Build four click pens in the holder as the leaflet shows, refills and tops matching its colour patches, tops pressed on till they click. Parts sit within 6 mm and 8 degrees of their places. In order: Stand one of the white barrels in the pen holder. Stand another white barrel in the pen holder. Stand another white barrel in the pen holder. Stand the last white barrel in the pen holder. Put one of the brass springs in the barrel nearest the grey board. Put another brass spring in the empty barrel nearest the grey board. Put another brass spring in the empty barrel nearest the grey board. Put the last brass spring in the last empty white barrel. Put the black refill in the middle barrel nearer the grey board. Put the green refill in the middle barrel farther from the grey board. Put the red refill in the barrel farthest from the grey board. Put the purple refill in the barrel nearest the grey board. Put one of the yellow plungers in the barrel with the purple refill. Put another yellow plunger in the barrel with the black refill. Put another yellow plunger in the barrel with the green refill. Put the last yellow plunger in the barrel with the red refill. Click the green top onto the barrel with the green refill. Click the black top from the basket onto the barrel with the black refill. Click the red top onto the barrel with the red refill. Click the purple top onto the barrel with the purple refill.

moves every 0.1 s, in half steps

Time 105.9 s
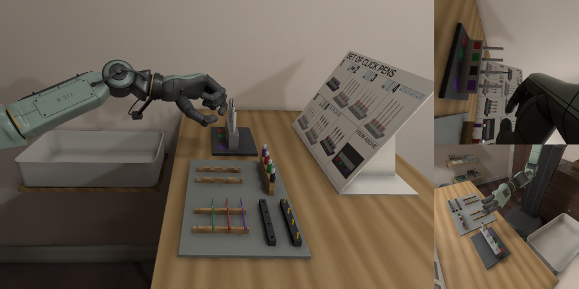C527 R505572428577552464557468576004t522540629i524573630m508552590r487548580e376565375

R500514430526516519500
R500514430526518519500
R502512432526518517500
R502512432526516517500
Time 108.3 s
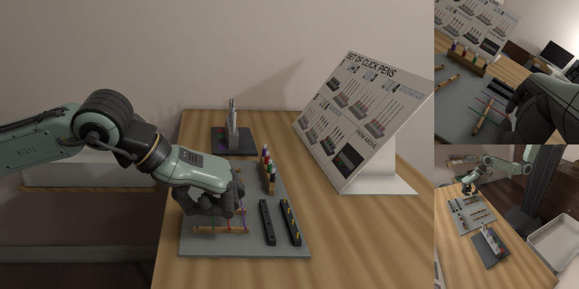C527 R503595363518598512598481503004t522540629i524573630m508552590r487548580e379565360

R500530500
R498526499
R498522499
hold
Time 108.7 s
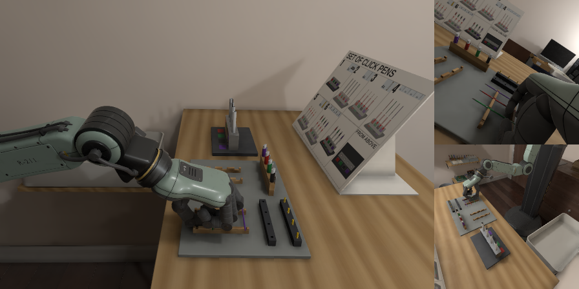C527 R502601363518598512598481503004t522540629i524573630m508552590r487548580e378565360

R500504500
hold
hold
Rt500502500i500498500
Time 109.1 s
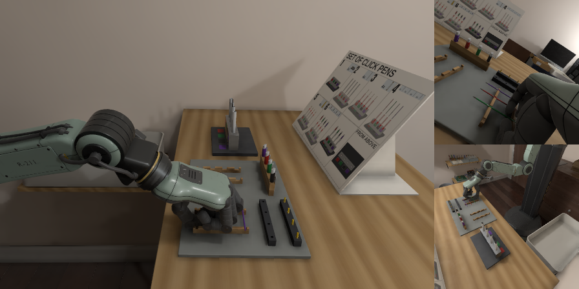C527 R502602363519598512598481503004t522540629i524573630m508552590r487548580e378565360

Rt500505500i500495500
hold
Rt500504500i501495500
Rt500503500i501495500
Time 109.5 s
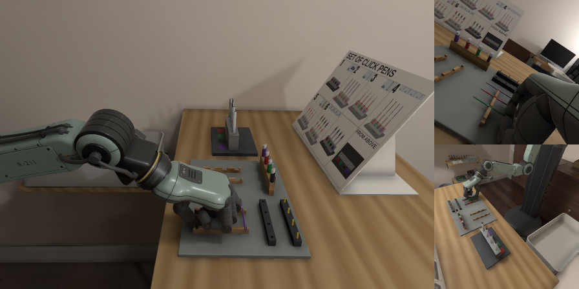C527 R502602363519598512598481503000t523544629i525568631m508552590r487548580e378565360

Rt500504500i501495500
Rt499504500i500496500
Rt499504500i499500500
R500498500t499500499i500498499
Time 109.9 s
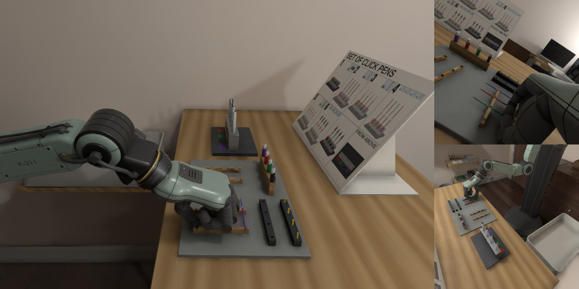C527 R502602363519598512598481503000t523548629i525564631m508552590r487548580e378565360

R500492500t500502497i501496497m500500497r500500498
R501482498m500500496r500500496
R500470500t500503498i501496498m500500496
R500462500t500502500i500498500m500500496r500500496
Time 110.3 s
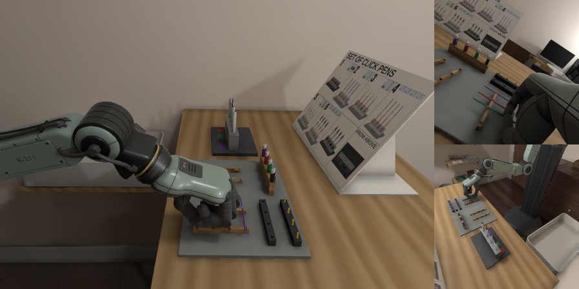C527 R502598363519598512598481503000t523548628i525563630m508552586r487548576e379565360

R500460500m500500496r500500497
R500464500t500502499i500498499r500501497
R500478500m500500498
R500492500500498500500
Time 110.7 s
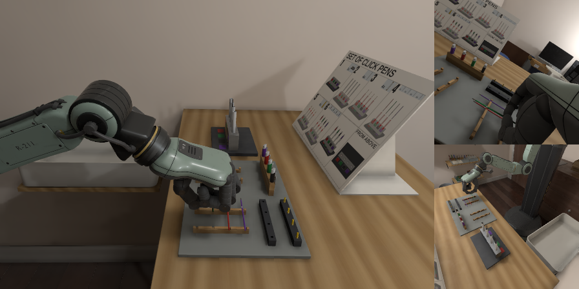C527 R502591363519597512598481503000t522548628i525563631m508552582r487549573e380565360

hold
hold
R502490523493496494500
R504476549484490490500
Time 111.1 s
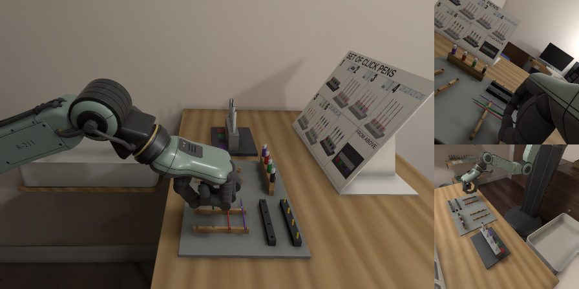C527 R503590365520597511598479505000t522547628i525563631m508552581r487549572e380565360

R504468563477486486500
R504466571476484483500
R505466574474484483500
R505464574474484483500
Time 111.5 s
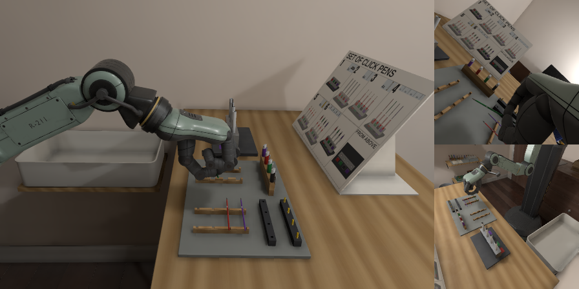C527 R504582379531595495593470521000t522547628i525563631m508552581r487549572e378565364

R505464574473482485500
R505464574473482485500
R505466574476482483500
R504466571476482483500
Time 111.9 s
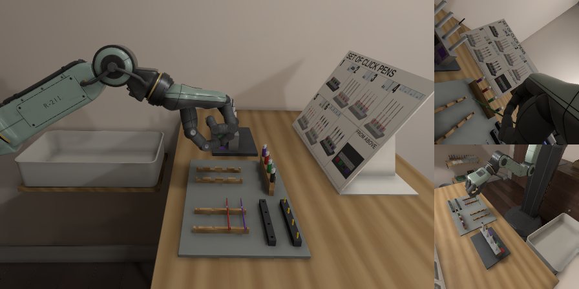C527 R506574395544588481585466539000t522547628i525563631m508552581r487549572e379565369

R504466571474484483500
R505466574474484483500
R505468574476482483500
R506468572476482483500
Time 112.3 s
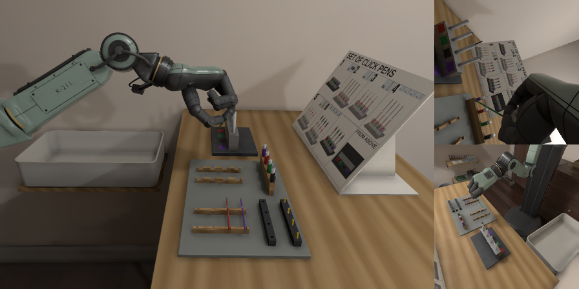C527 R508566410558576471575465557000t522547628i525563631m508552581r487549572e382564374

R506468572474482483500r500501499
R504470571474482483500
R503474573474484483500t501503499m500501499
R505474574476484483500t501504498i501497498m500501497r500501498
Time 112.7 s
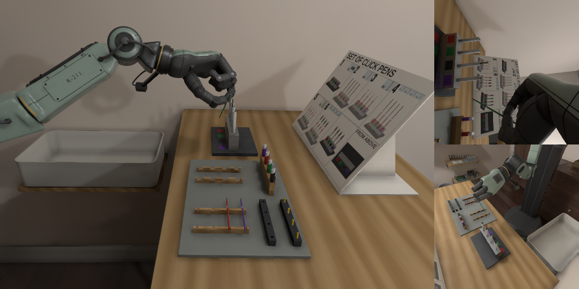C527 R510559426571561464562470572000t522548628i525563631m508553581r487550571e384563380

R505476574475482485500
R506478572473482485500m500500498r500501498
R505482574474482483500i500496498m500500498r500500498
R507482576476482483500t500505498
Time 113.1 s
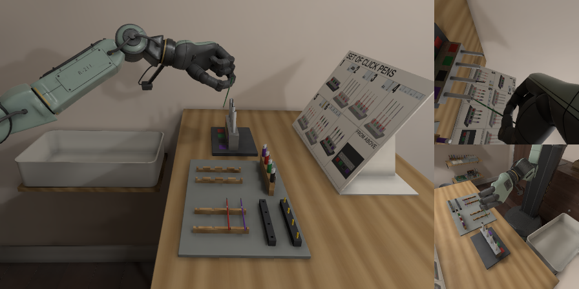C527 R511553442582544463549479585000t523548628i525563630m508553578r487551569e388560386

R507484574476482483500t501506497i501495497m500501498r500500499
R507486574474482483500
R505494574474482483500
R506500572475484485500
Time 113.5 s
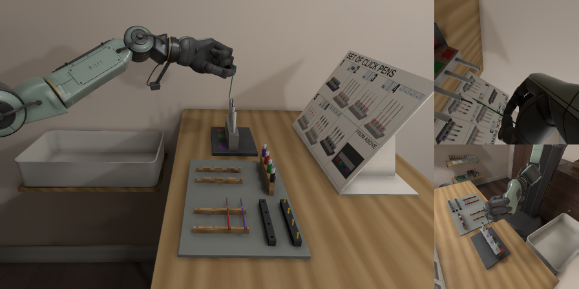C527 R513549459591525467536492593000t523548628i525563631m508554576r487551568e391557393

R503512557482488489500
R503522536488490493500
R502518517
Rt500504498i500497498
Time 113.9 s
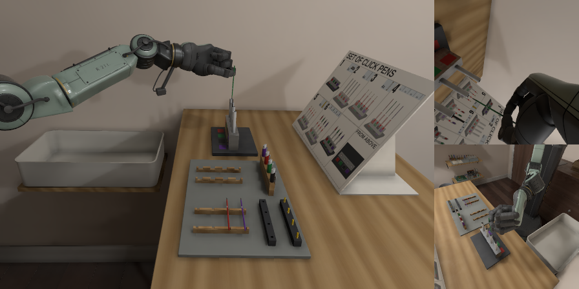C527 R514552468594517471529500596000t523548628i525563631m508554576r487551568e392555397

Rt500502499i500498499m500499501
Rm500499503r500499502
R501502498501500498500
R501510498501500496500m500500503r500499503
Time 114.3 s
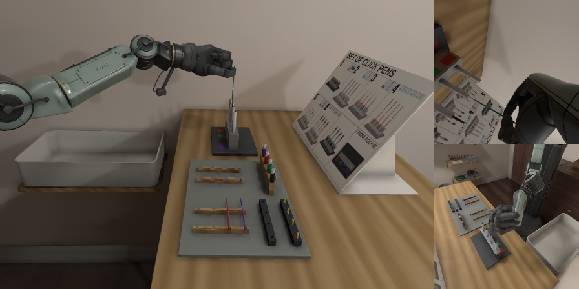C527 R514552468595516472529500596000t522548628i525563631m508553578r487550570e392555396

R501518498501500496500
R500522500
R499526502
R498538501
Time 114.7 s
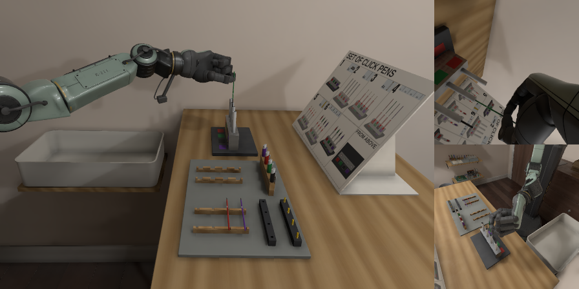C527 R514557468595515472529499596000t522548628i525563631m508553580r487550571e391556396

R498548499
R498548499
R500544500
R499532502500498500500
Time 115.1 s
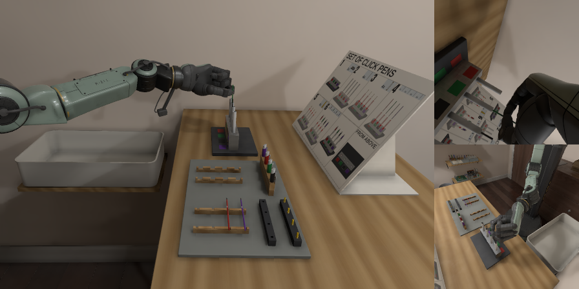C527 R514566468595515472529499596000t522548628i525563631m508553580r487550571e390556395

R499520502
R500510500
hold
hold
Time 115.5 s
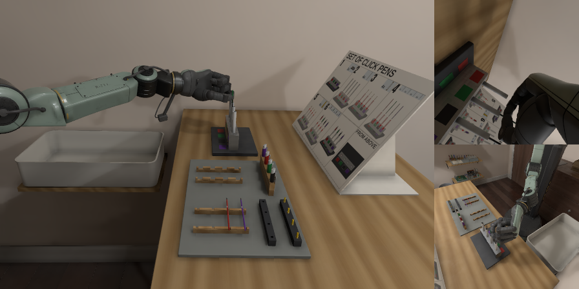C527 R514570469595514472528499596000t522548628i525563631m508553580r487550571e390557395

hold
Rt500501499i500499499
Rt501500500i500499500
Rt500499500i500501500
Rt500499500
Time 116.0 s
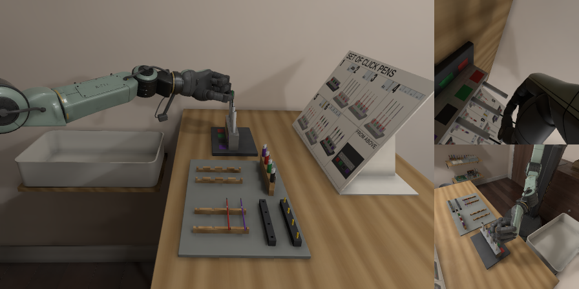C527 R514570469595514472528499596000t523547629i525563631m508553580r487550571e390557395

Rt500498500i500502500
Rt500496500i499505500m500500502r500499503
Rt500493500i499508500m500499506r500499505
Ri499507500r500499506
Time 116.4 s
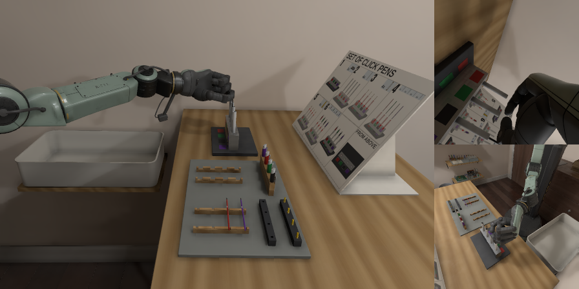C527 R514570469595514472528499596001t523542629i524570631m508553584r487549575e390557395

Rt500497500m500499506r500499505
Rm500500503
Rm500500503
hold
hold
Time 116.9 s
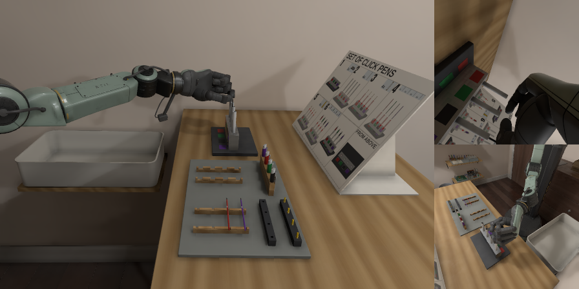C527 R514570469595514472528499596003t522540629i524572631m508552589r487548579e390557395

R481496503
R463490507500502500500
R460482495505504503500r500500501
R469476475512508507500
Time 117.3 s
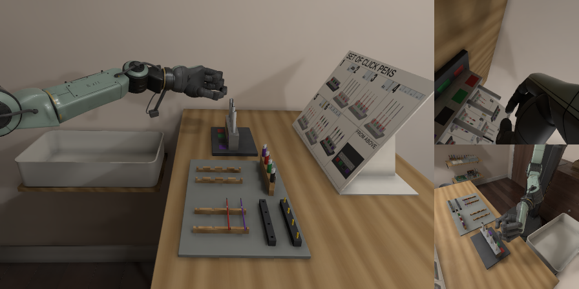C527 R507567468594517471530496595003t522540629i524572631m508552589r487548580e387558394

R486488451520512511500
R501502434525516515500
R506510425526518517500
R505510427526518517500
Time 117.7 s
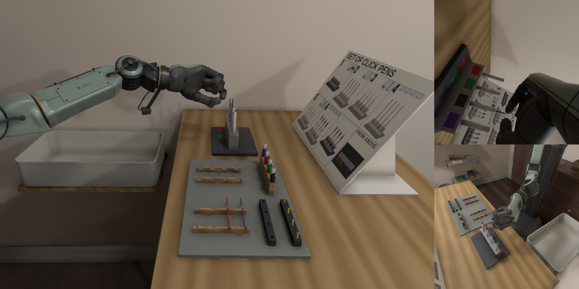C527 R506569453587534465542483589003t522540629i524572631m508552589r487548580e383561387

R505510427526518517500
R506512425526518517500
R508512425526516517500
R508512425526516517500
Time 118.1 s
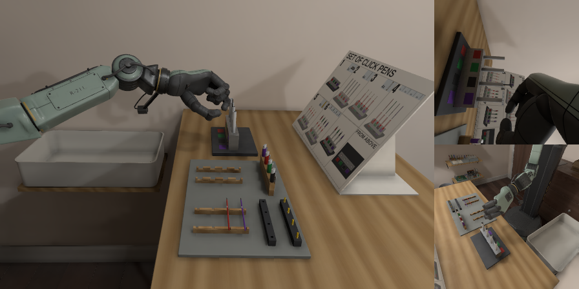C527 R507572437577553464555472579003t523540629i524572631m508552589r487548580e381563381

R508510425526518517500
R506512425526518517500
R506514425526518517500
R506512425526518517500
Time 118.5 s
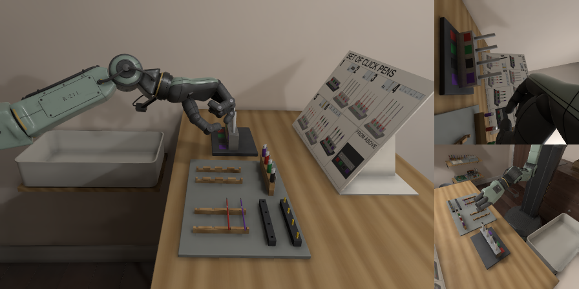C527 R508575420564570468569465564003t523540629i524572631m508552589r487548580e379564376

R506512425526516517500
R506514423524516517500
R508514423524518517500
R508514423526518517500
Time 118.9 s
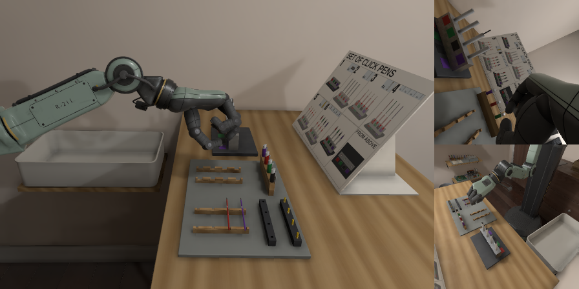C527 R509579404551583476581464547003t523540629i524572631m508552589r487548580e379565371

R506514423526518517500
R506516423526518517500
R506516423526516517500
R506514423524516517500
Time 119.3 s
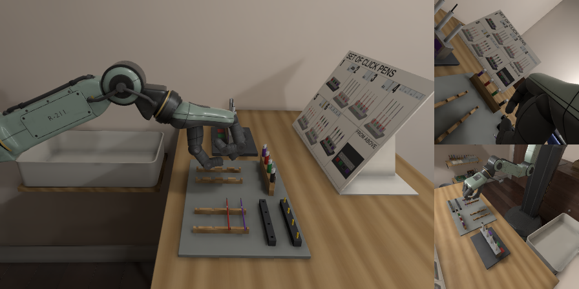C527 R509583387537592489590467529003t523540629i524572631m508552589r487548580e381565367

R507516421524518517500
R507518421526518517500
R506518423526516517500
R506520425524516517500
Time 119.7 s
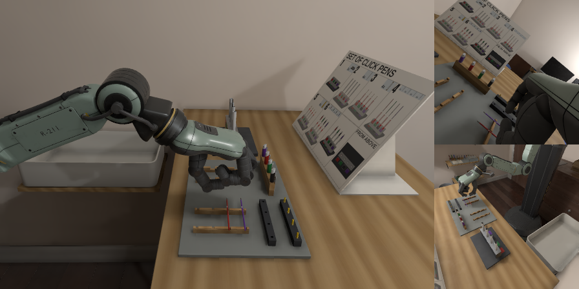C527 R510587371524597505596476511003t523540629i524572631m508552589r487548580e385564363

R504524439519514513500
R503526457514510510500
R502518478
R500506494502502501500
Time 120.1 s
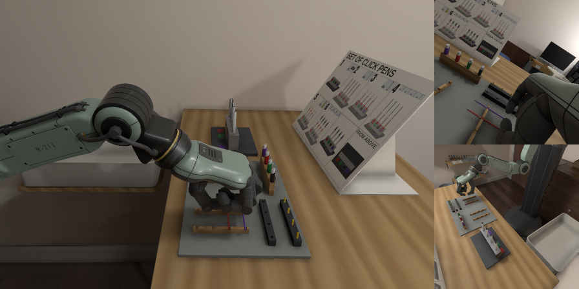C527 R510592363519597513598481504003t523540629i524572631m508552589r487548580e387563359

hold
hold
R501516502
R501532504
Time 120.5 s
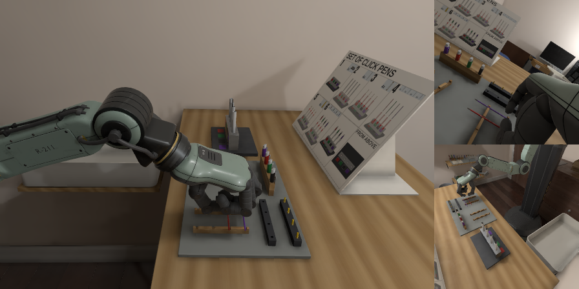C527 R510594364519597513598481503003t523540629i524572631m508552589r487548580e387563359

R501534504
R499528504
R498526501
R500522500
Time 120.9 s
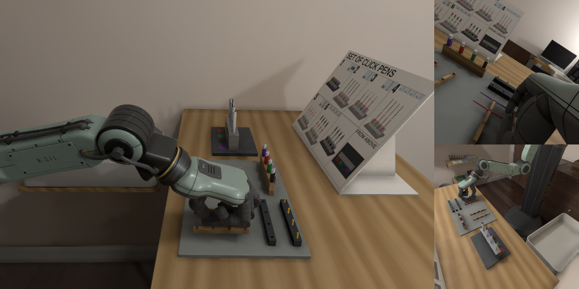C527 R510600364519597513598481503003t523540629i524572631m508552589r487548580e385564360

R500514500
hold
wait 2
Rt500503500i501496500
Rt500505500i501495500
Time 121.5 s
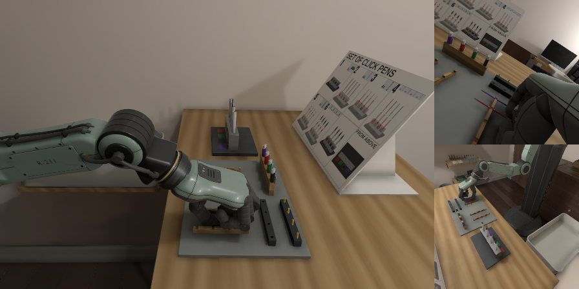C527 R510602364519597513598481503002t523541629i524572631m508552589r487548580e385564360

Ri501495500
Rt500504500i500495500
Rt500503500i500495500
Rt500503500i500496500
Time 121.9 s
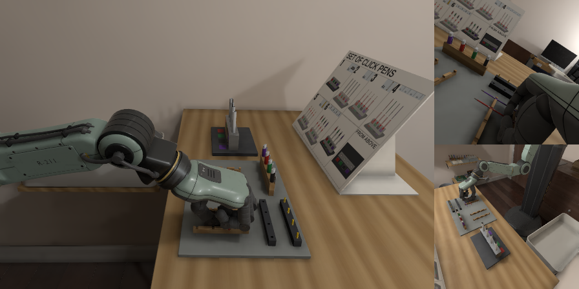C527 R510602364519597513598481503000t523546629i525565631m508552589r487548580e385564360

Rt499504500
Rt500499500
R500494500t500501499i500497498m500500499r500500499
R501486498t501502498i501496497m500500497r500500497
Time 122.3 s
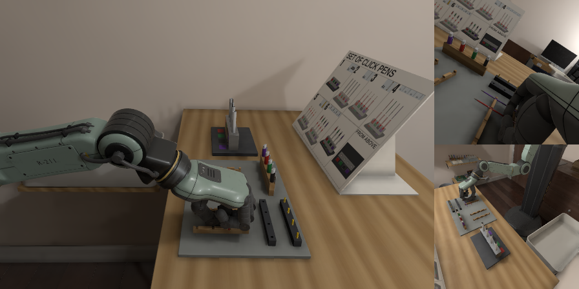C527 R510601364519597513598481503000t522547629i525563631m508552589r487548580e385564360

R501476498t501504498i501496498m500500496r500500496
R500468500m500500496r500500496
R499462502m500500496r500500496
R500458500t500504498i500496498m500500496r500500497
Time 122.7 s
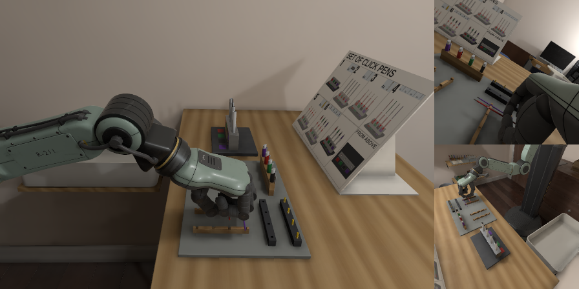C527 R510594364519597513598480503000t523547628i526562631m508552584r487548575e386563360

R500468500t500505497i500495497m500500496r500500497
R500486500i501495497m500500496r500501497
hold
Rm500501497r500501497
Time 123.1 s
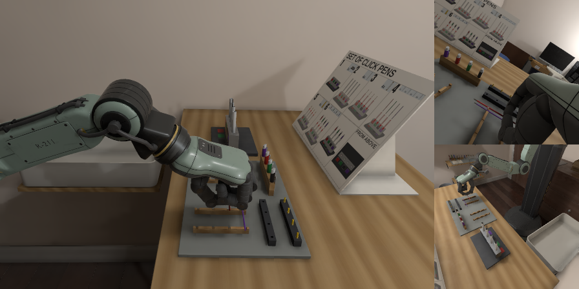C527 R510590364519597513598481503000t522547628i525562630m508553579r487549571e387563360

hold
R500494515495498497500
R500482539488492491500m500501498r500502499
R499474564481486487500
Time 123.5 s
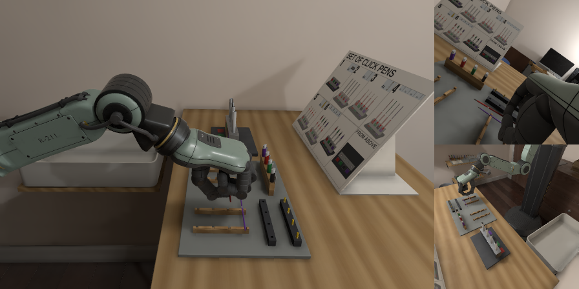C527 R510588369523597507597477508000t522547628i525562630m508554576r487551568e386563361

R498470576476482483500
R499468581474482481500
R499466581474482481500
R499466581474480481500
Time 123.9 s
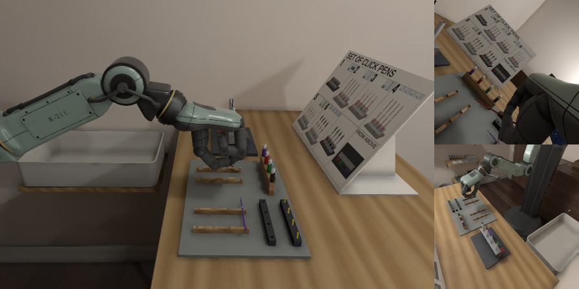C527 R511580386536593492590467527000t522547628i525562630m508554576r487551568e384564366

R499468581474480481500
R499470581474480481500
R499468581476480481500
R499468581476482481500
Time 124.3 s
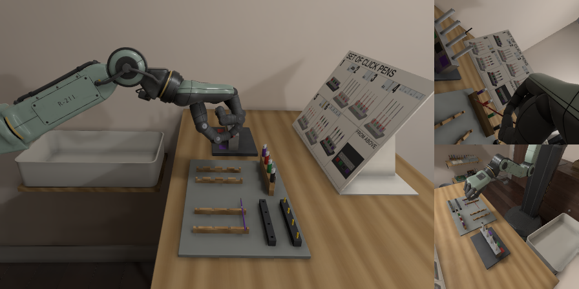C527 R511574402549585482581463545000t522547628i525562630m508554576r487551568e383564371

R499468581474482481500
R497470580474480481500
R498470578476480481500
R500470579476480481500
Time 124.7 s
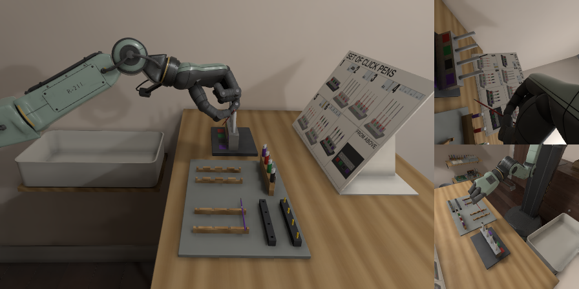C527 R512565421566571473566463565000t522547628i525562630m508554576r487551568e384563376

R500470579476480481500
R500470579474480481500
R498472576474482481500
R498470578476482481500
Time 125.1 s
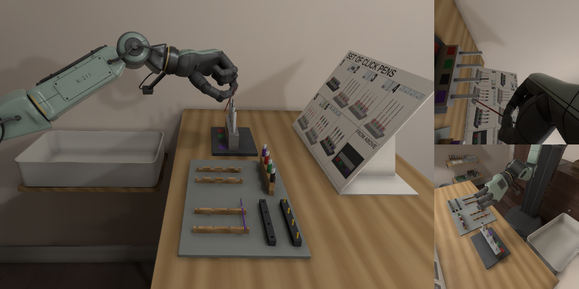C527 R512558438579554471551469580000t522547628i525562630m508554576r487551568e386562382

R500472579476480481500
R500472577474480481500
R501474575474480481500
R500476577476480481500
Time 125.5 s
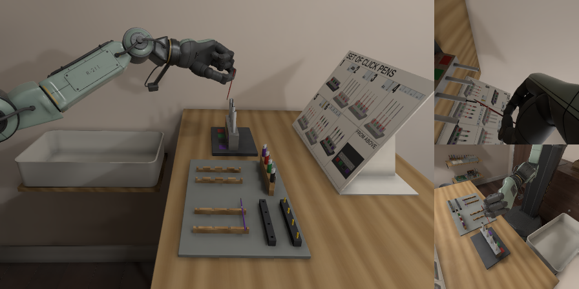C527 R513551455589536474535480592000t522547628i525562630m508554576r487551568e389559388

R500480579476480481500
R500488579474480481500
R500498579474480481500
R500512568479484484500
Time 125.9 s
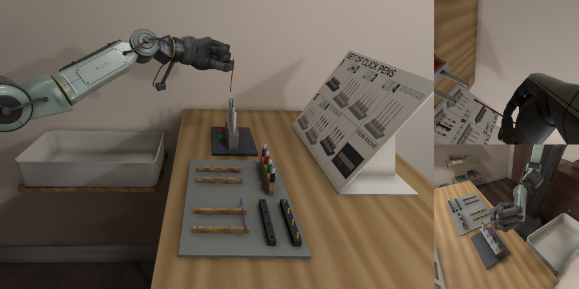C527 R514549473597518482520495598000t522547628i525562630m508554576r487551568e392556395

R502528548486488490500
R499530527491492495500
R500516508
hold
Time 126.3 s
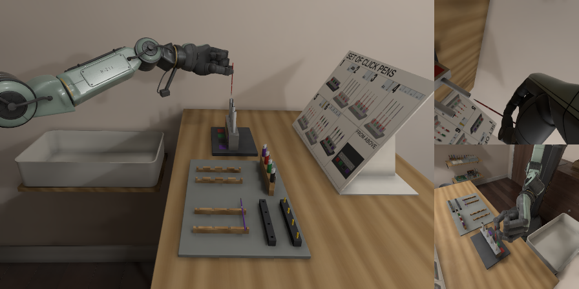C527 R514553479598514485515500599000t522547628i525562630m508554576r487551568e393554398

hold
hold
R502508499502498501500
R502514499504498499500
